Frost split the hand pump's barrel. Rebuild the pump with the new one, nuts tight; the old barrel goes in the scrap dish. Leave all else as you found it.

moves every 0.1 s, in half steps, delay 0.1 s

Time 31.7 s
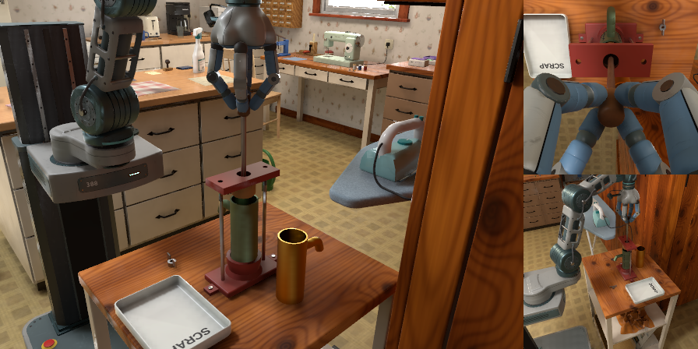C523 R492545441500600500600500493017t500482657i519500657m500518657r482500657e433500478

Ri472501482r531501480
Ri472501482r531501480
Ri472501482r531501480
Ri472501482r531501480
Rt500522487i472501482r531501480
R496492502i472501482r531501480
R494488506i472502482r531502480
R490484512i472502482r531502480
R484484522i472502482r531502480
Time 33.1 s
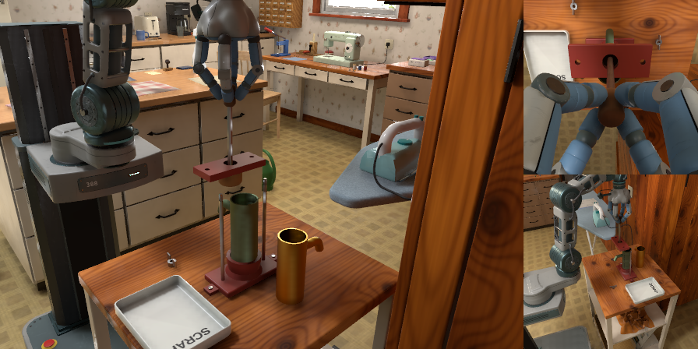C523 R484543452501600500600499493017t500482657i519500657m500518657r482500657e424496484

R452520560i472502482m501468479r531502480
R458534554i472502482m501468479r531502480
R466550544i472502482m501468479r531502480
R474566536i472502482m501468479r531502480
R480582526i472502482m501468479r531502480
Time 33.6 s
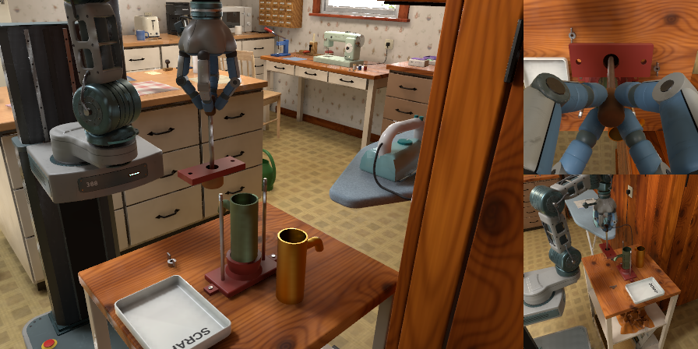C523 R474553466501600500600499493017t500482657i519500657m500518657r482500657e408495494

R486592518i472502482m501468479r531502480
R490592510i472502482m501468479r531502480
R494588506i472502482m501468479r531502480
R498578502i472502482m501468479r531502480
R498566500i472503482m501468479r531502480
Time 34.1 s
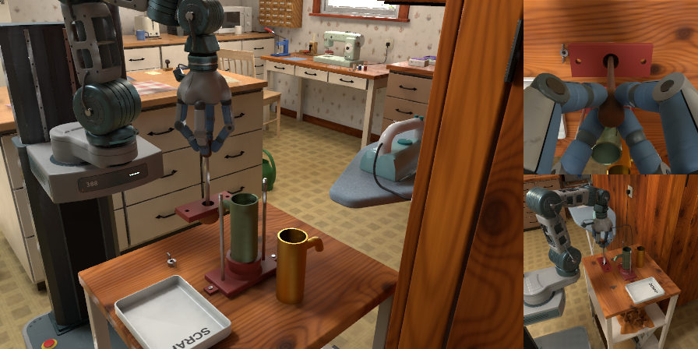C523 R471578469500600500600500493017t500482657i519500657m500518657r482500657e405495495

R498554500i472503482m501468479r531503480
R498544500i472503482m501468479r531503480
R500532500i472503482m501468479r531503480
R500526500t500515492i481502489m501478487r521502488
R500516500t500504499i495500498m500495498r505500498
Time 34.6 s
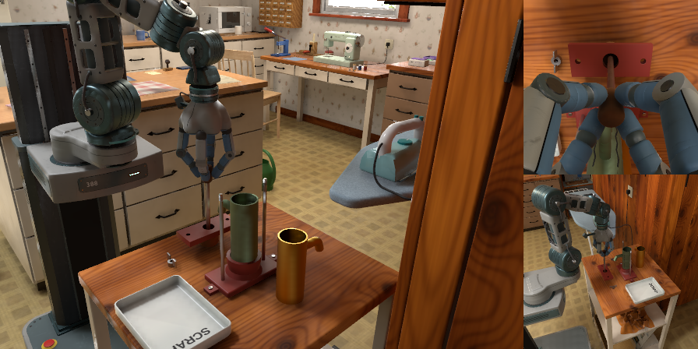C523 R471592469500600500600500493017t500482657i519500657m500518657r482500657e410495493

R498506500t500498500i502500500m500502500r498500500
Rt500496500i503500500m500504500r496500500
Rt500494500i506500500m500507500r493500500
Rt500486500i513500500m500514500r486500500
Rt500490500i510500500m500511500r489500500
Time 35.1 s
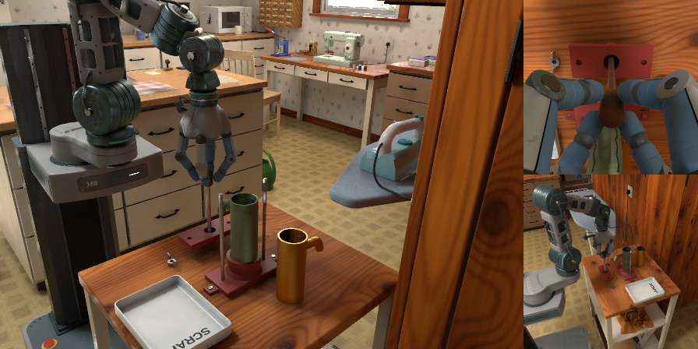C523 R471593469500600500600500493028t500476657i524500657m500524658r477500658e411495493

Rm500506500r493500500
hold
R500490500
R500478500
R500462500
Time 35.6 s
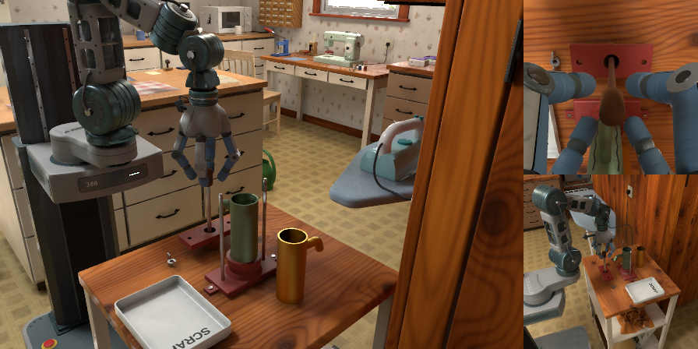C523 R471592469500600500600500493045t500468657i532500657m500532658r468500658e411495493

R502448498
R510444488
R520452472
R538468450
R552484432
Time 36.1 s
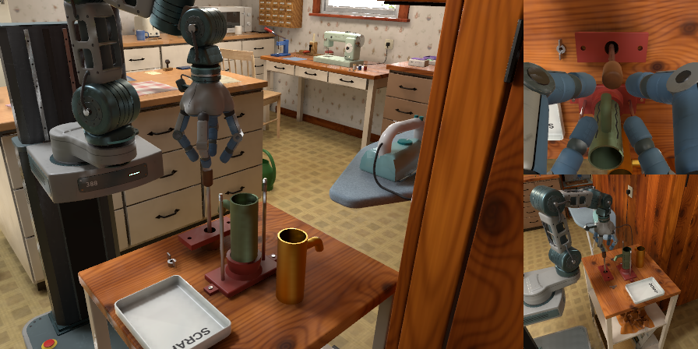C523 R474580465500600500600500493045t500468657i532500657m500532658r468500658e409495493

R562500420
R564514416t500495500i505500500m500505499r495500499
R558530422t500486500i514500500m500514499r486500499
R550546436m500513500r487500500
R532556458
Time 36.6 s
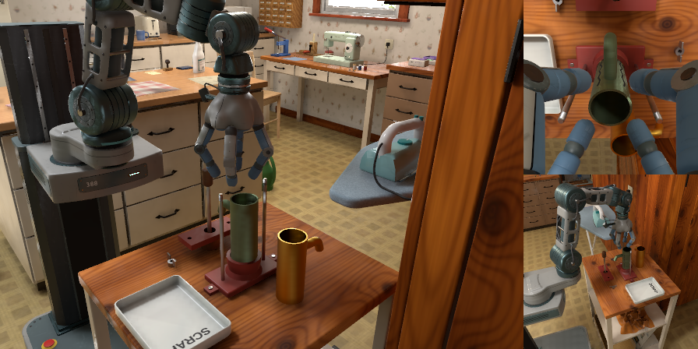C523 R489583445499600501600501493061t500459657i540500657m500540657r460500657e427498481

R516560478t500505500i495500500m500495500r504500500
R506552494t500505500i495500500m500495500r505500500
R502542500m500495500
R500528500t500505500i495500500m500495500r505500500
R500516500m500495500r505500500
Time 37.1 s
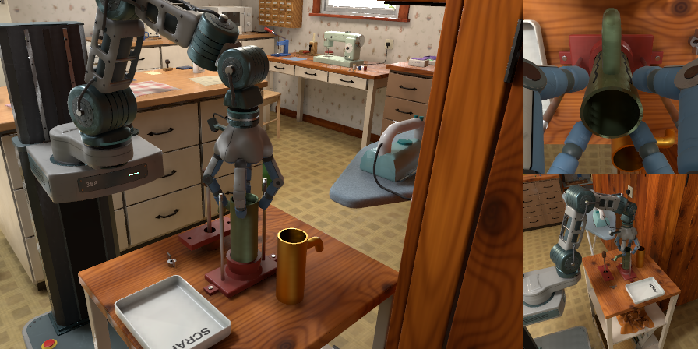C523 R492596441500600500600500493061t500460657i540500657m500539658r460500657e435502475

Rt500504500i495500500m500495500
Rt500505500i495500500m500500499r505500500
Rt500503499i494500498m500493498r506500498
Rt500514494i477500491m500475490r523500491
Rt500524489i463500481m500460480r538500481
Rt500528486i458500475m500455474r543500475
hold
Rt500526487i459500476
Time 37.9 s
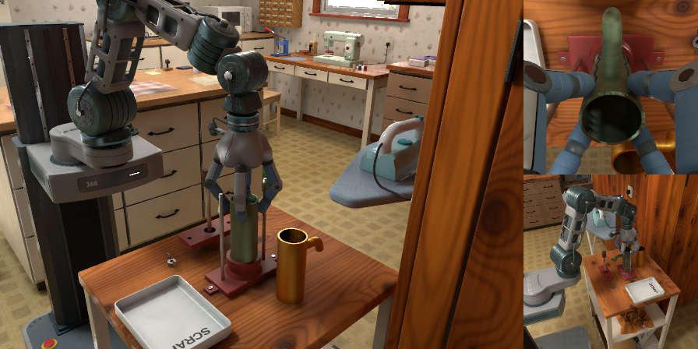C523 R492597441500600500600500493050t500467656i534500657m500536657r465500657e436502475

Rt500526488
hold
hold
R500496500
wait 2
R500486500
R500474500
R500454498
R500436496
R502422488500504500500
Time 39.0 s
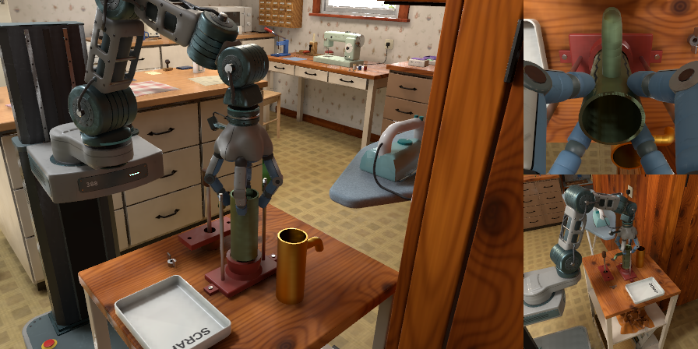C523 R492593441500600500600500493050t500467656i534500657m500536657r465500657e435501476

R506420474500510500500t500525488i459501476r542501475
R512438450500516500500i459501476r542501475
R518462430502518502500i459501476r542501475
R521490412502522502500i459502476r542502475
R523510400500522500500i459502476r542502475
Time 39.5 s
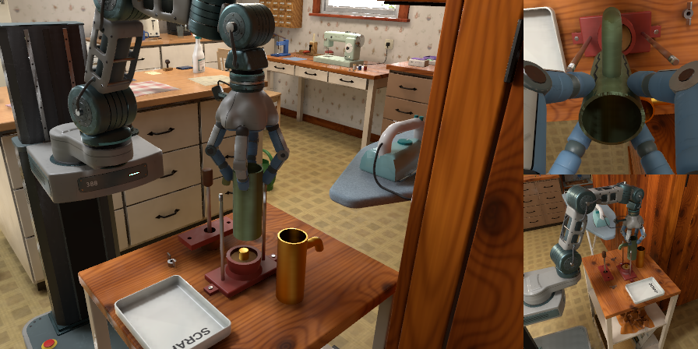C523 R495577432500600500599500483050t500467656i534500657m500536657r465500657e436503472

R519522396498524498500i459502476r542502475
R509528400498524498500i459502476r542502475
R485528414498522498500i459502476m499455474r542502475
R458528432500522500500i459502476m499455474r542502475
R428524454498522500500i459502476m499455474r542502475
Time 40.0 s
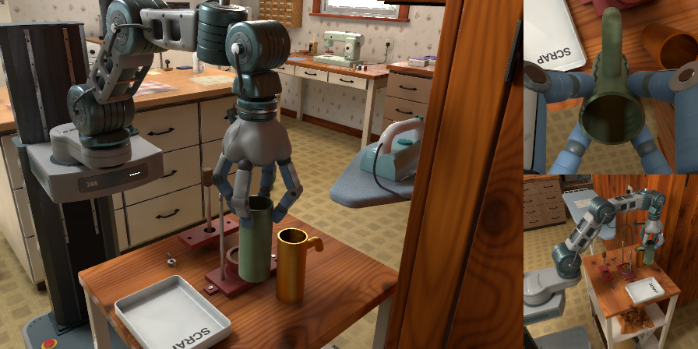C523 R497584407500600500593501463050t500467656i534500657m500536657r465500657e445516456

R408524475498522500500i459502476m499455474r542502475
R396522489500522498500i459502476m499455474r542502475
R396522497500522500500i459502476m499455474r542502475
R408520499500516500500i459502476m499455474r542502475
R426518498500508500500i459502476m499455474r542502475
